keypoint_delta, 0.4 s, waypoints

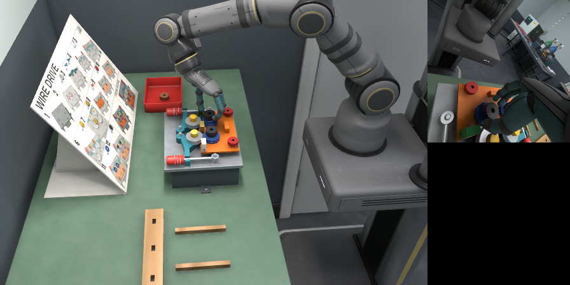R -11 636 850, -1 100 0, 76 0 -65, 34, tips 12 16 105, 20 62 105, 6 62 105. Base. Camera 1583, 0 66 76, 100 0 0

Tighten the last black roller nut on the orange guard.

R499506500500500490504499512i500500500 B500500500
